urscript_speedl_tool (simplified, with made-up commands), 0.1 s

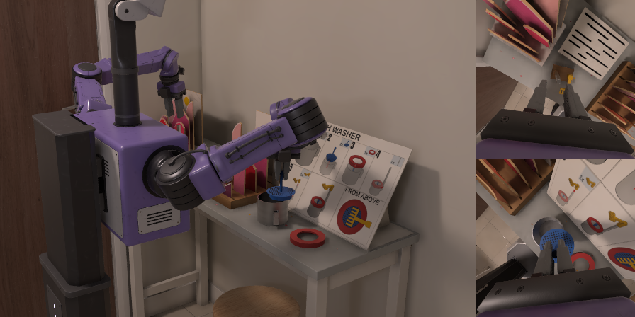R 127 637 1737, -1 95 31, 100 0 4, 12. L -228 589 2255, 10 98 16, 84 0 -54, 35. Base. Camera 1595, 0 32 95, 100 0 0

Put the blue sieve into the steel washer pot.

right: speedl(in_tool([0.081, -0.068, 0.060, 0.00, 0.00, 0.00]), a=5)
right: rq_move(252)
left: speedl(in_tool([-0.001, 0.003, -0.001, 0.00, 0.00, 0.00]), a=5)
left: rq_move(160)
set_base([0.000, 0.000, 0.00])
